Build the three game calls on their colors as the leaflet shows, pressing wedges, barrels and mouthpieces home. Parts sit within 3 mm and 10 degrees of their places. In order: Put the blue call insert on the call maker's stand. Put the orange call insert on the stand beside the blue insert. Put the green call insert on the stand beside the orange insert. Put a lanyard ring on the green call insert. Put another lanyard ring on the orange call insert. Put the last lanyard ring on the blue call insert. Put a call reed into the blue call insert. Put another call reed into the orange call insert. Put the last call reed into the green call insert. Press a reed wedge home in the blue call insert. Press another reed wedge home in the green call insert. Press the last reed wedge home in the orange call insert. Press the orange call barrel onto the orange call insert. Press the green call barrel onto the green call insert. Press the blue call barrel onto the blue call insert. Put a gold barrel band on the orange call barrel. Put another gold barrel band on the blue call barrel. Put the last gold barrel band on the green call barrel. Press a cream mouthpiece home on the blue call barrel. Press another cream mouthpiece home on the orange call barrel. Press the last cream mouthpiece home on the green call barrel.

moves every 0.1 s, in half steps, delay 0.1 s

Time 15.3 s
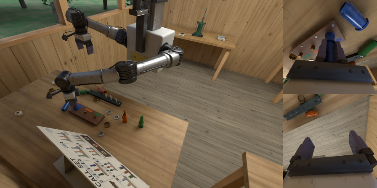C542 R417599457500600500421500561094e381567530 L409654389500600500467500594025e489594392

hold
L504498501
L519484505
L539468509500498500505e537458462
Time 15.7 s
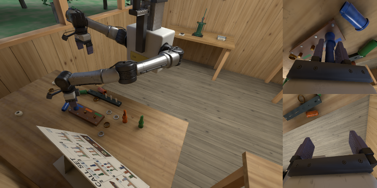C542 R417600458500600500421500561094e381567530 L409654390500600500467500594032e490594392

L565460501500492500500e558444445
R503502496500500500460 L585460488500486498500
R518508481500496500460 L602466471502478498500
R533518459500492500460 L613472458502472500500
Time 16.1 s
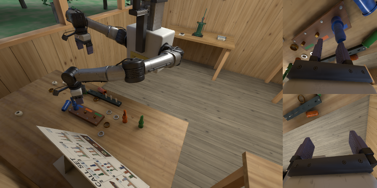C542 R417600457500600500421501561094e381567530 L421647390499600499462500593037e501583381

R554528436500488500500 L618474451500468500500
R568536420500484500460e512484393 L618476449500466498500e612462450
R576540412500482500460e521484380 L616478449500466498500e613466458
R577542408500484500465e529492377 L616476449500468498500e616472465
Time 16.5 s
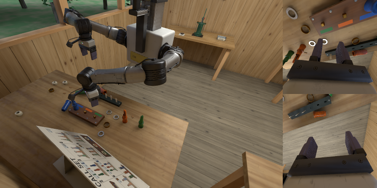C542 R429606442500600500415500552067e384564506 L449641379499600500440500580037e530573366

R577544408500482500500e535502376 L618476449500468498500e618478474
R577542408498482500500e543508380 L618476451502468498500e621482480
R579542408498482500500e550512385 L616476451502468500500e620486488
R579542408500482500500e558518386 L616476451500468500500
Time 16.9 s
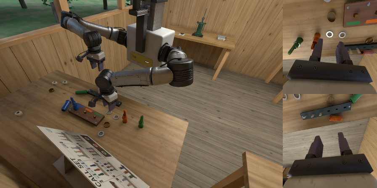C542 R444614425500600500410500543038e390564486 L471636369500600500425500566037e550570362

R577542408500482500500e563524393 L616476451500468498500
R577542408498482500500e568526402 L614476451500468498500
R577542408498482500500e575528407 L614478453500468498500
R577542408500482500500e580532412 L614476453500468500500
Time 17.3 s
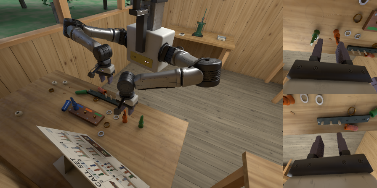C542 R461623405500600500405500530037e403569463 L496631359500600500411500546037e576569362

R577542408500482500500e587536418 L612478452500470500500
R577542408498482500500e592538424 L603480457500472498500
R574542411498484500500 L581484467500478498500
R567542418498484500500 L555488477500484500500
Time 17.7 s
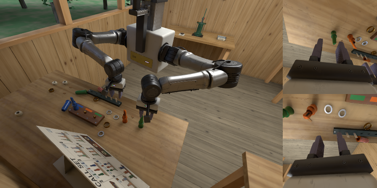C542 R478633386500600501401500517037e422577445 L519626349500600500403500525037e599572368

R544546445498488502500 L529494487
R519544473500494502500
R502528490500498500500
hold
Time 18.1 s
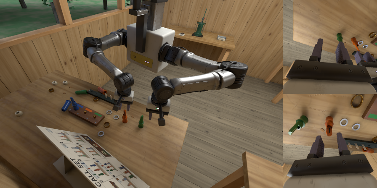C542 R488642373500600501400500508037e437585436 L527624346500600500402500518037e605575370

R500500498
hold
R500504500500498500500
R500518500500488500500 L500500500500498500500
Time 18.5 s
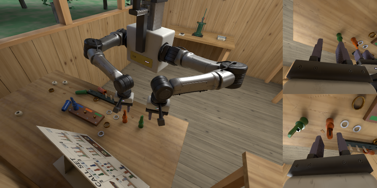C542 R488643373500600500400500508037e437586436 L527625346500600500402500518037e605575370

R500536498500478500500
R500556498500484500500
R500568500
R500560500
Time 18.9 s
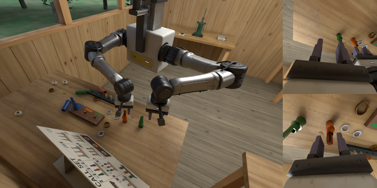C542 R488650373500600500400500498037e437590435 L527624346500600500401500517037e605575370

R500540500498500500477
R500518500
hold
hold
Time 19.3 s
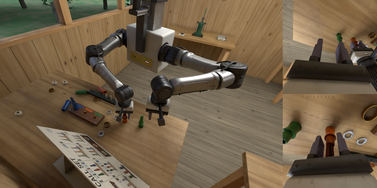C542 R488660373500600500400500497036e438596435 L527624346500600500401500517037e605575370

hold
hold
R500496500
R500476500500512502500
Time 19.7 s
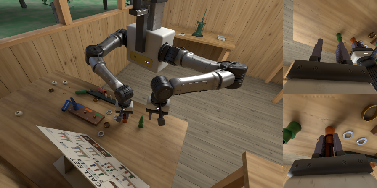C542 R488660373500600499400500497020e438595435 L527625346500600500401500517037e605575370

R498456500500530500492
R482448501500558500500
R461452505500582500500 L498502502
R437468510500596500500e458468519 L487510514500496500500
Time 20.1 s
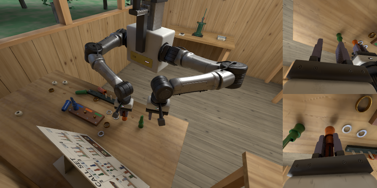C542 R486651373500600499404500529020e434589436 L527625346500600500401500517037e605575370

R421484511500600500500e449470528 L477522530500490500500
R411490511500602500500 L463536550500484500500
R411490511500600500500 L454546565500478500500
R411490511500600500500 L452552569500476500500
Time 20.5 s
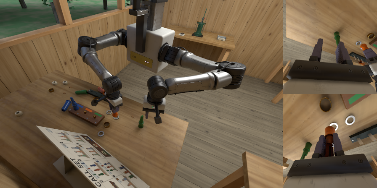C542 R471647375500600500441500581020e426584441 L522629352500600500401500510037e602575368

R412490513500600500500 L455554561500478500500e452496482
R411492513500600500500 L471550540500484500500e462500485
R411490511498602500500 L487542518500492500500e479506490
R413490509498602500500 L497524506
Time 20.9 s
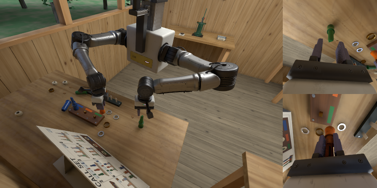C542 R452645378500600500512500599020e415581448 L513640364500600500400500494037e593574365

R413492511500600502500
R415492512500598502500
R423496509500590500500e478488525
R448514507500568500500e488496512
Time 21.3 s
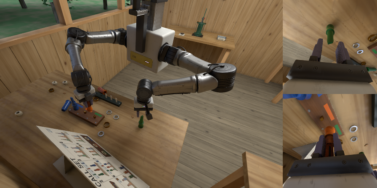C542 R433644380500600500576501565020e407578455 L513643365500600500400500494037e592575364

R475528504500542500500
R492524501500520500500
hold
hold
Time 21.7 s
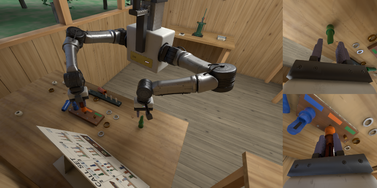C542 R425647381500600500594500533020e405579457 L513643365500600500400500494037e592575364

R500498500500500500500
R502500500 L500504500500498500500
R502502500 L498522502
R504506501502500500500 L496544501500496500500
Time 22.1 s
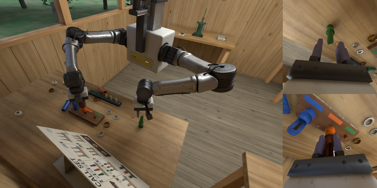C542 R425648381500600500594500533020e405579457 L513644365500600500400500493037e591576364

R504512501 L498560502e488534490
R502518500 L500564500e490544490
R500526500 L500552500
R500532500500500500512 L500534500500500500477
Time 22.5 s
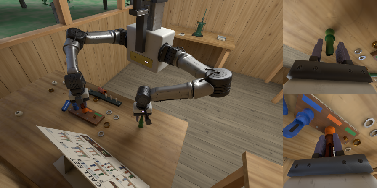C542 R426650381500600501594500533020e406580456 L513655365500600500400500491037e589582362

R500522500 L500516500
hold
hold
L500500500
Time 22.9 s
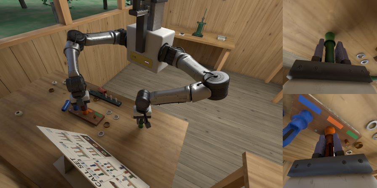C542 R426654381500600501594500533020e406583456 L512660365501600500400501491022e588584362

hold
hold
L500500500500500500492
R500498500 L498498500
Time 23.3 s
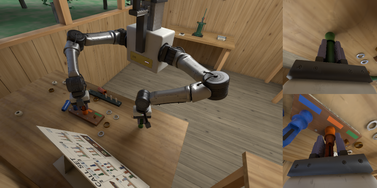C542 R426654381500600501594500533032e406583456 L512660365500600500400500491020e588584362

R500476500 L484486501500506500500
R500450500 L463472504500516500500
R498428500 L430468506500530500500
R493422503500500500519 L401474509500542500500
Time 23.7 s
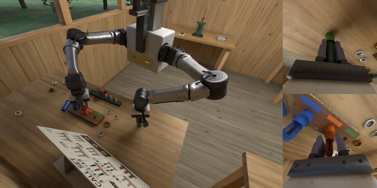C542 R426647381500600501594500533032e405578457 L507656366500600500400500499020e581582360

R464440520500508500500 L384476513500548502500e386482489
R432466541500516500500 L378476514500552502500e381482496
R409488555500520500500 L376476515500552500500
R403500558500520500500 L378476516500552500500
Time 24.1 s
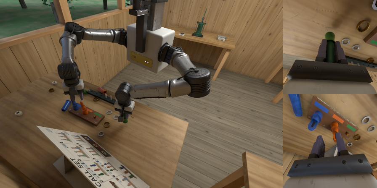C542 R419637385500600501596500527032e401573463 L485651368500600500405500531020e562579359

R403504558500520500500 L378474514500552502500
R410504554498520500500e461500560 L380476512500552500500
R430504543498516500500e473496548 L384478513500550500500
R452502530500510500500 L394484512500544502500
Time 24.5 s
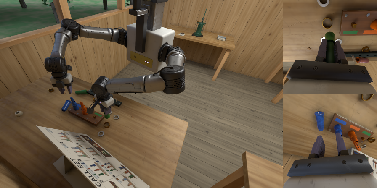C542 R398637398500600500599500513034e391573477 L459646371501600500424500565020e537579362

R477500514500506500500 L428506506500534502500
R491500505 L463524502500522500500
L488524500
hold
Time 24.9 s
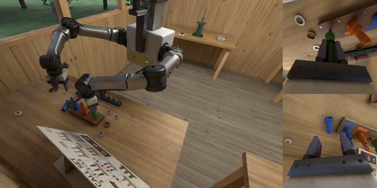C542 R391637402500600499600500507051e389573482 L442647373501600501444500583020e521584367

hold
hold
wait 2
L502500500
hold
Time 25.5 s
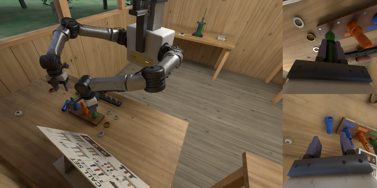C542 R391637402500600499600500507051e389573482 L442648373500600500444500583020e522584367

hold
hold
L500502500500500502500
L502504500
L502510500
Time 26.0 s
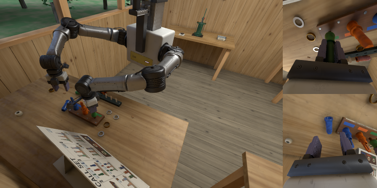C542 R391637402500600500600500507051e389573482 L442648373500600500444500583020e522584367

L500518500
L500528500e494510501
L500532500498500500512e496510501
L500522500e496508501
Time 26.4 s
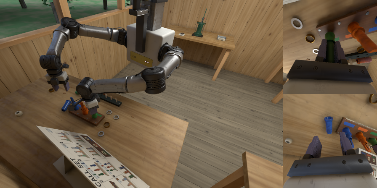C542 R391637402500600499600500507051e389573482 L443652373500600500444499583020e522585367

Le496502501
hold
hold
hold
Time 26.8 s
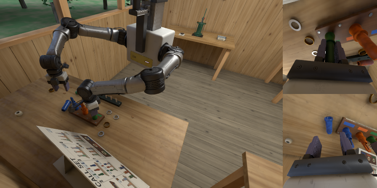C542 R391637402500600499600500507051e389573482 L443655373500600499444500583031e521586367

L500494500
L500470500
L500442500500500500519
L500418500500498500500
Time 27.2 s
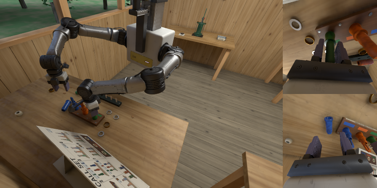C542 R391637402500600500600500507051e389573482 L443652373500600499444500583032e522585367

L503412494500496500500
L520434465502488500500
L540470432502480500500
L554514410500476498500
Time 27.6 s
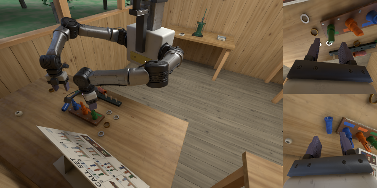C542 R391637402500600499600500507051e389573482 L445635368499600500438500579051e528577366

L557550406500476498500e544524479
R500500500 L545586427500480500500
L528602454500486500500
L514592480500492500500
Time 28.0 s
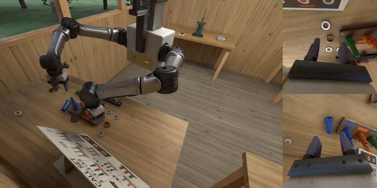C542 R391637402500600499600500507051e389573482 L455645352500600500427500569051e534582362

L503566494498494500500
L500534498498498500500
L500512500
hold
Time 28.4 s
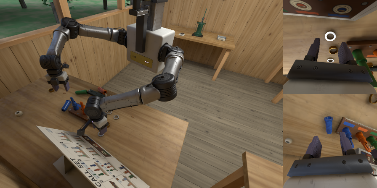C542 R391637402500600500600500507051e389573482 L457660349500600500425500566051e534590362

hold
L498526500
L498552500
L500556502
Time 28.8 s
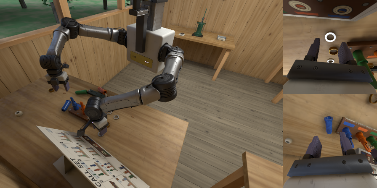C542 R391637402500600499600500507051e389573482 L457664349500600500425500566051e533594362

L500542502500500500477
L500522500
hold
hold
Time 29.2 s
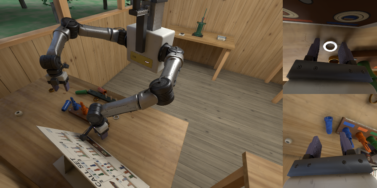C542 R391637402500600500600500507051e389573482 L457671349500600500425500566048e532597362

hold
hold
L498496500
L500476500500500500493
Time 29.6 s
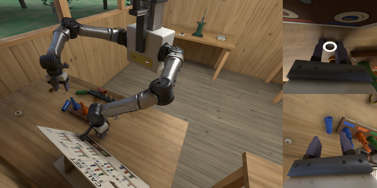C542 R392637402500600499600500507051e389573482 L457671349500600500425500566034e532597362

L500452500500500500504e508464499
L497424504
L492404513
L480402533
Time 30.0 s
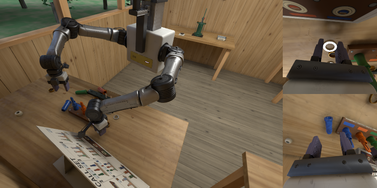C542 R392637402500600499600500507051e389573482 L456661349500600500425500566034e533591362

L469408553
L460416568
L457422572
L458446570
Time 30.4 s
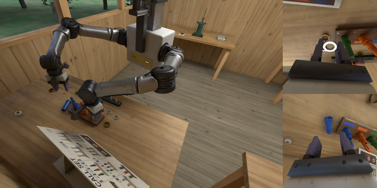C542 R391637402500600500600500507051e389573482 L449639362500600500425500566034e529578365

L460472566e462478522
L474506542e473494514
L491530517
L500530502
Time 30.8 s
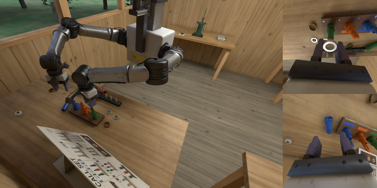C542 R391637402500600500600500507051e389573482 L442635373500600500425500566034e523576368

hold
hold
hold
L502508500
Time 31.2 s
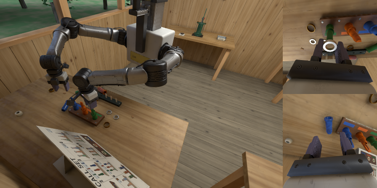C542 R391637402500600499600500507051e389573482 L442638373500600500425500566034e522577368

L502520500
L500542500
L500556502
L500550502
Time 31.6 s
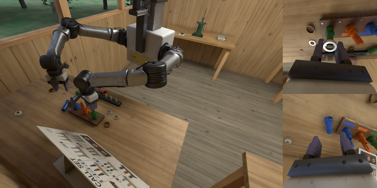C542 R391637402500600499600500507051e389573482 L443644373501600500425500566034e522581368

L500536500
L500534498
L500536500502500500512
L500524500
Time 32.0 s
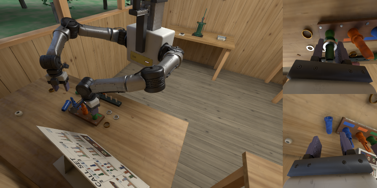C542 R391637402500600499600500507051e389573482 L442653373500600500425500566034e521586367

hold
hold
L500500500
hold
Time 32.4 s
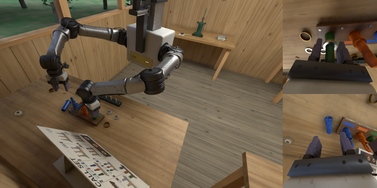C542 R391637402500600499600500507051e389573482 L442655373500600501425500566046e521587367

L504498503
L515480517
R502496500 L533462532500500500506e528462493
R513478498 L561450533
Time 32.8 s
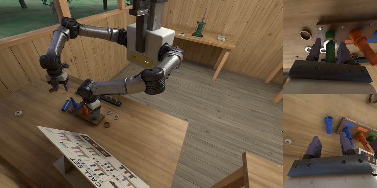C542 R391637402500600500600500507051e389573482 L445652376500600501425500566046e524583366

R530462493 L587446525
R570480484 L609444515500498500500
R607512480 L623446507
R626530477 L632448502e626462487
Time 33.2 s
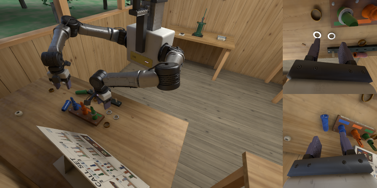C542 R399632400500600499600500507051e391570480 L461642380500600500424499565052e538575363

R628534475 L630448502
R628534475 L626448501
R628536477e552500434 L621452503
R628534475 L599460503
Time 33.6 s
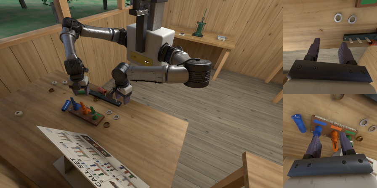C542 R430640394500600500600500507051e401570465 L491630381499600500424499565052e573569362

R624536475 L569472502
R611550478500500500500 L535486500
R594566482 L512496500
R559566490
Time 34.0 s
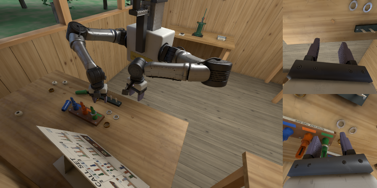C542 R453648390500600500600500507051e411572454 L504625381500600500424499565052e583569363

R525556496 L498500500498500500500
R504534499 L498500500
hold
hold
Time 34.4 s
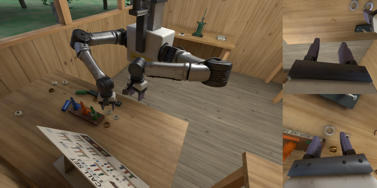C542 R461660388500600500600500507051e416579448 L504625381500600500424500565052e583569363

hold
R500528502
R500554502
R502556500
